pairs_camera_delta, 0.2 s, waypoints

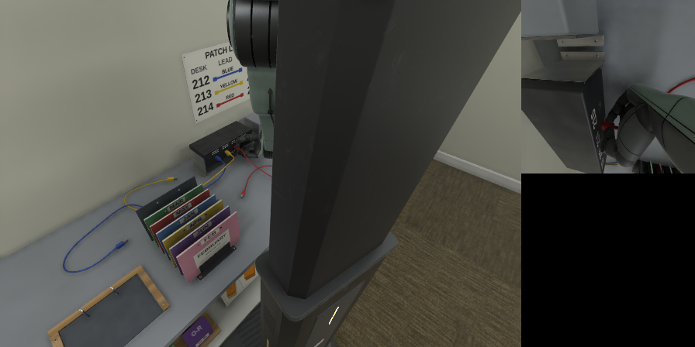R -115 -115 1135, -98 16 -7, 8 76 64, 0, tips 19 41 128, 24 66 132, 8 53 76, -13 51 67. Base. Camera 1552, 0 -74 -67

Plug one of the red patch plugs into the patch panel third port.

position x=-5 y=-5 z=+1 rotation rx=+0.5 ry=+0.0 rz=-0.2 thumb thumb_x=+6 thumb_y=+22 thumb_z=-12 index index_x=+5 index_y=-23 index_z=-16 middle middle_x=+0 middle_y=-1 middle_z=+1 | base forward=+0 left=+0 turn_left=+0.0
